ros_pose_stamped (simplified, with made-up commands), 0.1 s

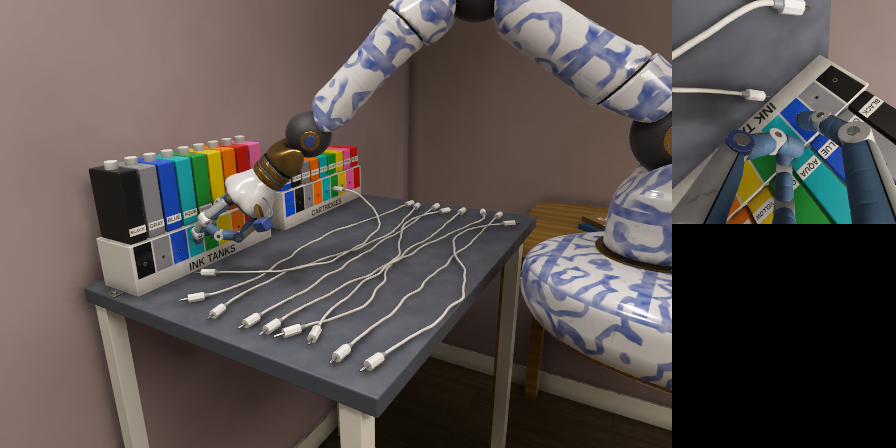R 697 287 73, 61 39 -69, 58 37 73, 22, tips 0 12 127, 20 12 147, -19 11 146. Base. Camera 36 803 352, 57 -76 -31, -81 -59 -4
pose: {position: {x: 0.6966, y: 0.2872, z: 0.0734}, orientation: {x: 0.442, y: 0.806, z: 0.346, w: 0.190}}
gripper: {position: 0.0221}
thumb: {thumb_x: 0.0000, thumb_y: 0.0120, thumb_z: 0.1273}
index: {index_x: 0.0197, index_y: 0.0116, index_z: 0.1467}
middle: {middle_x: -0.0193, middle_y: 0.0113, middle_z: 0.1463}
base: {forward: 0.0000, left: 0.0000, turn_left: 0.000}

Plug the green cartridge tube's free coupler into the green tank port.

pose: {position: {x: 0.6967, y: 0.2873, z: 0.0511}, orientation: {x: 0.442, y: 0.806, z: 0.346, w: 0.190}}
gripper: {position: 0.0217}
thumb: {thumb_x: 0.0000, thumb_y: 0.0118, thumb_z: 0.1273}
index: {index_x: 0.0193, index_y: 0.0114, index_z: 0.1465}
middle: {middle_x: -0.0194, middle_y: 0.0114, middle_z: 0.1463}
base: {forward: 0.0001, left: 0.0000, turn_left: 0.000}
